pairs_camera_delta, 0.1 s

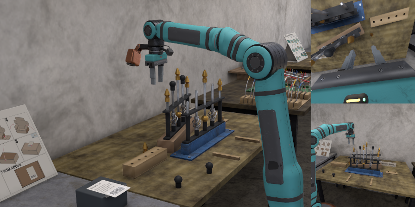R 6 -103 1774, 3 97 24, -55 22 -81, 49. Base. Camera 1410, -3 -97 -23

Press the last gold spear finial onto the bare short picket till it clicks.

position x=-39 y=+58 z=-5 rotation rx=-0.1 ry=-0.1 rz=+0.4 | base forward=+0 left=+0 turn_left=+0.0
